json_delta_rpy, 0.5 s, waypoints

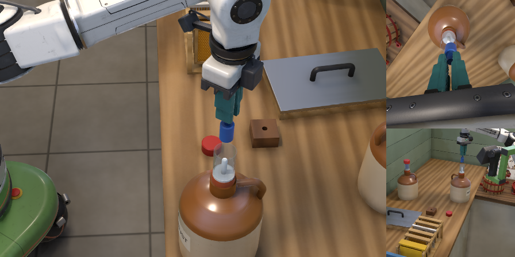R 906 6 382, 0 0 -100, 0 100 0, 10. Camera 1237 -639 1115, -36 58 -73, 84 54 1

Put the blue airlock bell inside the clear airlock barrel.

{"arm": {"position": {"x": 4.4, "y": -6.1, "z": -15.2}, "rotation": {"roll": -0.1, "pitch": 0.0, "yaw": -0.1}, "grip": 0.00}}
